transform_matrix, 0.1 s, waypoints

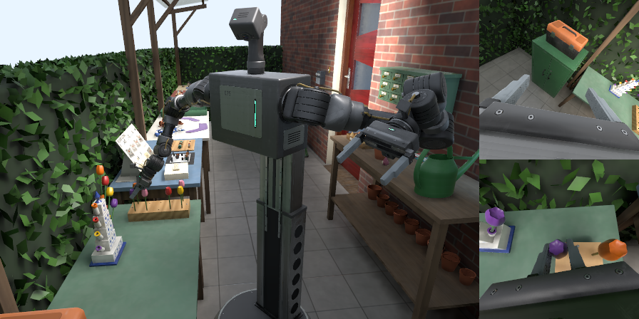R 305 -654 149, 58 -28 -76, -44 -90 0, 30. L 251 524 618, 81 -23 -54, -21 -97 10, 110. Base. Camera 900 811 890, -64 -68 -35, -72 69 -2
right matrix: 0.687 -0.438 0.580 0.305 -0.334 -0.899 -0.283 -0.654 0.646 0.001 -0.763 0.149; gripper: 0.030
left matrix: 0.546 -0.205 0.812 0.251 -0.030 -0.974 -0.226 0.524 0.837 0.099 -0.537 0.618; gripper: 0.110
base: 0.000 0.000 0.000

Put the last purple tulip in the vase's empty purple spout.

right matrix: 0.687 -0.437 0.581 0.305 -0.334 -0.899 -0.283 -0.654 0.646 0.000 -0.763 0.164; gripper: 0.000
base: 0.000 0.000 -0.001
